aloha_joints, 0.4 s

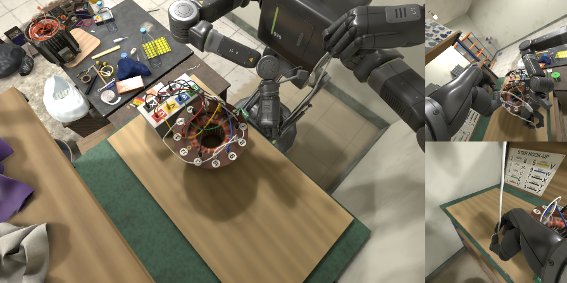R joints 97 4 -96 115 41 -58 113, 329 218 153, -14 51 -85, 90 42 10, 1, tips 18 34 107, 19 56 109, 6 44 70, -10 40 62, -21 40 56. L joints 112 62 -38 110 120 -90 14, 307 210 490, 20 -28 -94, -54 77 -34, 0, tips 18 -39 107, 19 -51 108, 7 -45 63, -10 -43 56, -22 -42 51. Torso joints 262. Base. Camera 687 294 832, -23 -29 -93, -74 67 -2
[1.948, 1.089, -0.663, 1.919, 2.093, -1.574, 0.240, 0.00, 0.018, -0.039, 0.107, 0.019, -0.051, 0.108, 0.007, -0.045, 0.063, -0.010, -0.043, 0.056, -0.022, -0.042, 0.051, 1.693, 0.069, -1.681, 2.012, 0.717, -1.011, 1.978, 0.01, 0.018, 0.034, 0.107, 0.019, 0.056, 0.109, 0.006, 0.044, 0.070, -0.010, 0.040, 0.062, -0.021, 0.040, 0.056, 0.262, 0.000, 0.000, 0.000]

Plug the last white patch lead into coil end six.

[1.949, 1.104, -0.663, 1.931, 2.088, -1.566, 0.272, 0.00, 0.020, -0.057, 0.095, 0.023, -0.035, 0.095, 0.007, -0.044, 0.063, -0.011, -0.043, 0.056, -0.022, -0.042, 0.051, 1.711, 0.080, -1.671, 2.020, 0.744, -1.011, 1.963, 0.00, 0.020, 0.051, 0.097, 0.022, 0.039, 0.097, 0.006, 0.044, 0.066, -0.010, 0.041, 0.058, -0.021, 0.040, 0.053, 0.262, 0.000, 0.000, 0.000]
